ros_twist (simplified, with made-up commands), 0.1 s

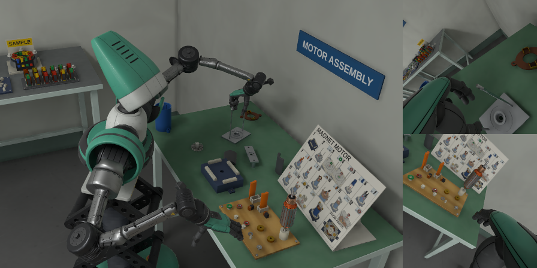R 409 -410 169, 1 1 -100, 90 43 1, 96, tips 16 -23 118, 21 116 118, 4 117 119, -12 117 116, -28 113 96. L 468 450 149, -7 -7 -99, 68 -74 0, 40, tips 15 -19 124, 24 -74 126, 6 -75 125, -10 -40 66, -21 -39 59. Base. Camera 414 -1354 1161, -6 84 -54, 100 9 3

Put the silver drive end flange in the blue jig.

right_twist: {linear: {x: 0.000, y: 0.000, z: 0.000}, angular: {x: 0.00, y: 0.00, z: 0.00}}
right_gripper: {position: 0.096}
right_thumb: {thumb_x: 0.000, thumb_y: 0.000, thumb_z: 0.000}
right_index: {index_x: 0.000, index_y: 0.000, index_z: 0.000}
right_middle: {middle_x: 0.000, middle_y: 0.000, middle_z: 0.000}
right_ring: {ring_x: 0.000, ring_y: 0.000, ring_z: 0.000}
right_little: {little_x: 0.000, little_y: 0.000, little_z: 0.000}
left_twist: {linear: {x: 0.000, y: 0.003, z: -0.142}, angular: {x: 0.00, y: 0.00, z: 0.00}}
left_gripper: {position: 0.041}
left_thumb: {thumb_x: 0.000, thumb_y: 0.000, thumb_z: 0.000}
left_index: {index_x: 0.000, index_y: 0.000, index_z: 0.000}
left_middle: {middle_x: 0.000, middle_y: 0.000, middle_z: 0.000}
left_ring: {ring_x: 0.000, ring_y: 0.000, ring_z: 0.000}
left_little: {little_x: 0.000, little_y: 0.000, little_z: 0.000}
cmd_vel: {linear: {x: 0.000, y: 0.000}, angular: {z: 0.00}}
